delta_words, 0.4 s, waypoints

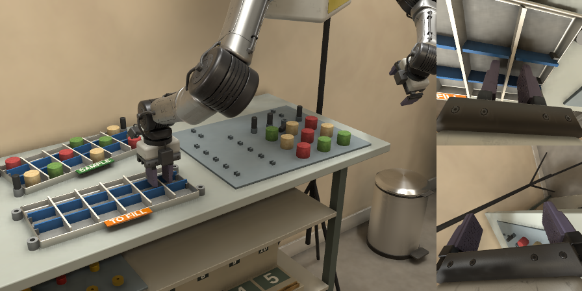R 560 485 1491, -7 69 72, 23 71 -67, 94. L -147 607 1132, -1 100 0, 84 0 55, 30. Base. Camera 644, 0 42 91, 100 0 0

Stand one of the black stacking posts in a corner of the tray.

R near 1 L right 40 up 47 away 56 tipaway 0 B500500501
